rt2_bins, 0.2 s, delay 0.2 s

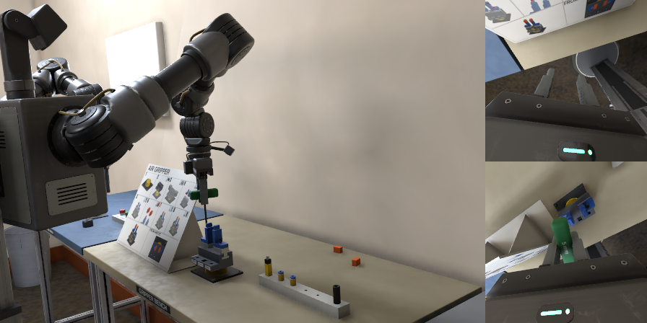R 461 -150 209, 0 0 -100, -56 -83 -1, 21. L 370 183 227, 0 0 -100, -71 -70 0, 44. Base. Camera -523 -1140 500, 76 64 -14, 64 -77 -7

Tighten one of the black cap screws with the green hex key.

0 128 128 128 128 128 129 255 128 128 128 128 128 128 154 128 128 128
